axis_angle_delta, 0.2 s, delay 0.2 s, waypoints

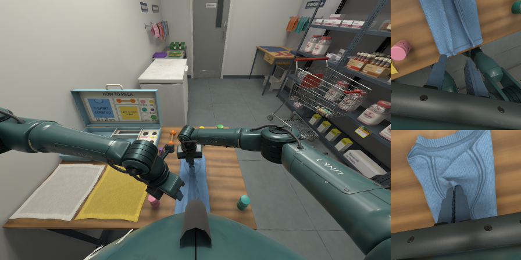R 493 21 49, 8 -6 -100, 0 -100 6, 2. L 289 67 172, 0 -26 -96, -50 -84 23, 30. Base. Head 0 42. Camera 113 0 611, 74 0 -67, 0 -100 0

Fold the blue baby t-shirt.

right position: -0.2 2.5 -0.8; rotation: -0.63 -0.77 0.00 4.0; gripper: 0.0
left position: 0.0 0.0 0.0; rotation: 0.60 0.01 0.80 0.3
base: -0.1 0.0 0.0
head: 0.3 0.0
